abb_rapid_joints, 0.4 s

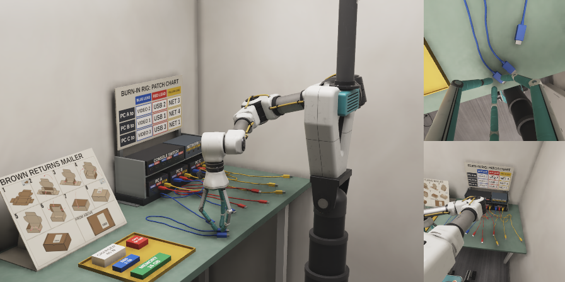R joints 75 14 -102 121 73 -86 -114, 353 89 40, -6 -3 -100, -74 -67 6, 21, tips 0 -11 199, 21 12 200, -13 8 200. Torso joints 416. Base. Camera -510 1583 781, 50 -83 -25, -86 -51 0
MoveAbsJ [75.5,14.1,-101.7,120.6,72.9,-85.6,-113.7], vmax, fine, tool0;
g_MoveTo 20.7;
Set_thumb [0.0,-10.8,199.1];
Set_index [20.9,11.9,199.9];
Set_middle [-13.4,7.7,199.6];
Set_torso [416.0];
Set_base [0.0,0.0,0.0];

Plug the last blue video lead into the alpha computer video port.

MoveAbsJ [73.5,14.1,-103.7,118.3,70.1,-83.7,-115.1], vmax, fine, tool0;
g_MoveTo 20.4;
Set_thumb [0.0,-11.0,199.2];
Set_index [20.9,12.0,199.8];
Set_middle [-12.7,7.5,199.7];
Set_base [-0.1,0.0,0.0];
